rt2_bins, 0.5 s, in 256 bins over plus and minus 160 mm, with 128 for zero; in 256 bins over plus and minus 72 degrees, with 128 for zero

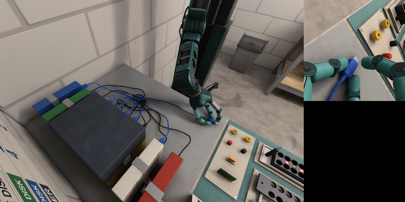R 299 266 21, 5 75 -66, 88 28 38, 25, tips 0 -20 152, 18 10 152, -18 11 153. Base. Camera 740 236 542, -53 -36 -77, -59 81 3

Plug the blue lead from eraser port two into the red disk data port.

0 128 128 128 128 128 128 249 128 135 126 119 123 124 138 123 124 128 128 128
